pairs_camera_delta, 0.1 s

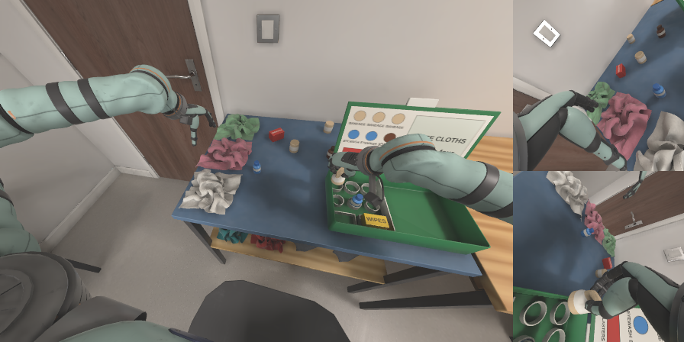R 242 4 499, 30 38 88, -69 -55 47, 13, tips 13 26 104, 18 50 105, 4 51 105. L -165 -119 537, 3 63 77, -41 71 -57, 81, tips 13 10 103, 18 -89 104, 3 -90 105. Base. Head 14 43. Camera 1355, -3 -64 -77

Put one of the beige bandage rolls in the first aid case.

R: position x=+39 y=-1 z=+0 rotation rx=-0.1 ry=+0.2 rz=+0.0 grip=-13 thumb thumb_x=+0 thumb_y=+3 thumb_z=-1 index index_x=+0 index_y=-2 index_z=-1 middle middle_x=+0 middle_y=-1 middle_z=+0 | L: position x=+0 y=+0 z=+0 rotation rx=+0.0 ry=-0.1 rz=+0.1
